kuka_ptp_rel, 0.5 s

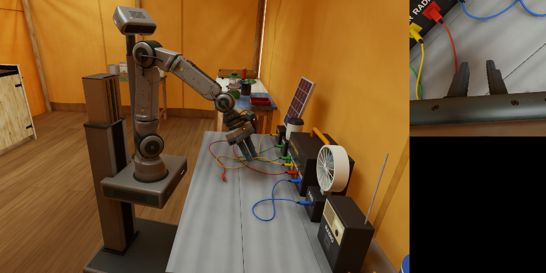R joints -40 -2 -46 124 -14 26 34, 519 -78 98, 52 -15 -84, -47 -87 -13, 25. Torso joints 331. Base. Camera 549 -934 511, -22 90 -37, 97 25 2

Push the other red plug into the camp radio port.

PTP_REL {A1 6.66, A2 -8.19, A3 11.45, A4 7.28, A5 -21.17, A6 7.56, A7 38.95}
